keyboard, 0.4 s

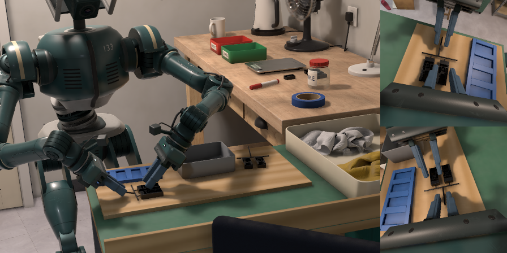R -219 701 1532, 68 71 20, 27 0 -96, 15. L -146 700 1571, -62 77 -16, -27 -1 96, 28. Base. Camera 1539, -2 33 94, 100 5 0

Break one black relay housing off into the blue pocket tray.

R> d2 f6 L> a2 f5 s1
